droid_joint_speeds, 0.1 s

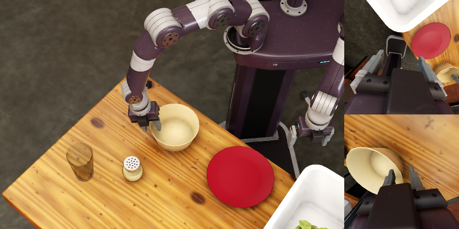R joints 69 53 24 87 15 30 -75, 213 -505 61, 4 25 -97, -13 -96 -26, 40. L joints -33 37 4 101 0 38 33, 412 -42 240, 0 0 -100, 0 -100 0, 94. Torso joints 938. Camera 1206 -559 1777, -52 6 -85, 10 100 1

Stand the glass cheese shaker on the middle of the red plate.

[0.02, -0.09, -0.03, 0.05, -0.04, 0.07, 0.02, 0.57, 0.00, 0.00, 0.00, 0.00, 0.00, 0.00, 0.00, 0.00, 0.001]
